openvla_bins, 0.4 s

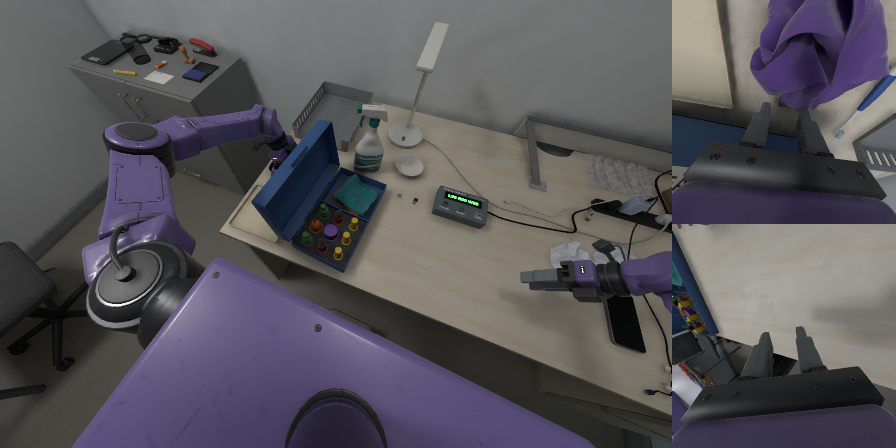R 501 146 575, -50 24 83, 80 50 34, 34. L -146 -196 828, 32 52 79, 33 -84 42, 38. Base. Head 25 62. Camera 697, 0 -47 -88

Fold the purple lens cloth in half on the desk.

128 128 128 128 128 128 93 135 141 146 128 128 128 104 128 128 128 128 128
